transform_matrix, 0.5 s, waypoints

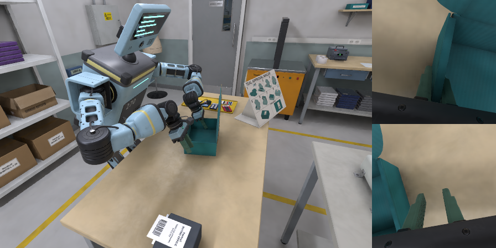R 498 -224 114, 47 1 -88, 1 -100 -1, 30. L 505 122 26, 45 6 -89, 13 -99 0, 9. Base. Camera 690 -885 650, -26 82 -51, 96 29 -2
right matrix: 0.885 0.006 0.466 0.498 0.000 -1.000 0.014 -0.224 0.466 -0.013 -0.885 0.114; gripper: 0.030
left matrix: 0.883 0.131 0.451 0.505 0.119 -0.991 0.056 0.122 0.454 0.004 -0.891 0.026; gripper: 0.009
base: 0.000 0.000 0.000

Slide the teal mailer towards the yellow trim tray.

right matrix: 0.885 0.006 0.466 0.498 0.000 -1.000 0.014 -0.224 0.466 -0.013 -0.885 0.113
left matrix: 0.879 0.108 0.464 0.511 0.095 -0.994 0.050 0.184 0.467 0.000 -0.884 0.052; gripper: 0.000
